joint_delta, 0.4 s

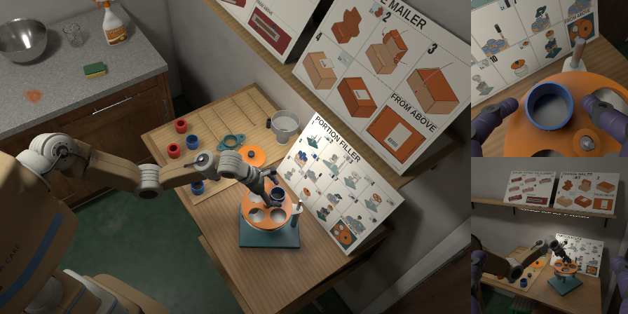R joints 81 42 -28 138 -51 4 -149, 284 -24 603, 18 98 -7, 98 -18 1, 126, tips 0 -74 146, 0 74 147. L joints 32 23 28 78 -19 -74 106, 536 605 191, 56 33 -76, 50 -86 0, 66, tips 0 42 146, 0 -41 146. Torso joints 680. Base. Camera 704 -8 1289, -27 51 -82, 89 46 0

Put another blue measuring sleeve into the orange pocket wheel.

R500500500501500500501500 L495476549643498348503499i500500500
